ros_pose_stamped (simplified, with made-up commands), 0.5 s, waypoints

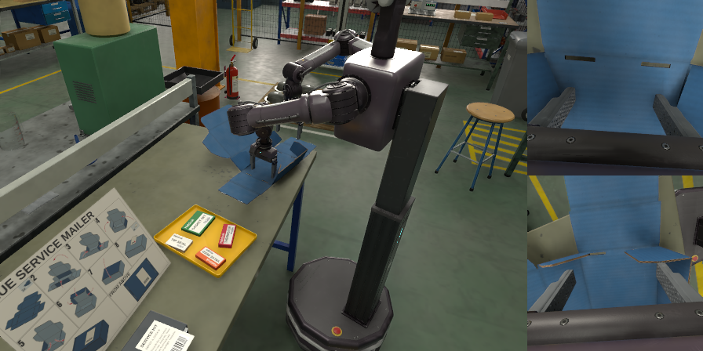R 442 -108 980, 2 0 -100, -100 -1 -2, 103. L 435 91 875, 0 0 -100, 100 2 0, 99. Base. Camera -308 1118 1742, 48 -66 -58, -80 -60 3
right_pose: {position: {x: 0.4422, y: -0.1083, z: 0.9797}, orientation: {x: -0.709, y: 0.705, z: -0.010, w: 0.007}}
right_gripper: {position: 0.1028}
left_pose: {position: {x: 0.4349, y: 0.0910, z: 0.8749}, orientation: {x: -0.700, y: -0.714, z: 0.000, w: 0.001}}
left_gripper: {position: 0.0991}
base: {forward: 0.0000, left: 0.0000, turn_left: 0.000}

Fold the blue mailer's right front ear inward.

right_pose: {position: {x: 0.4543, y: -0.1101, z: 0.9818}, orientation: {x: -0.713, y: 0.702, z: 0.001, w: -0.005}}
right_gripper: {position: 0.1088}
left_pose: {position: {x: 0.4337, y: 0.0916, z: 0.8682}, orientation: {x: -0.703, y: -0.712, z: 0.000, w: 0.003}}
left_gripper: {position: 0.0993}
base: {forward: 0.0000, left: -0.0001, turn_left: 0.000}
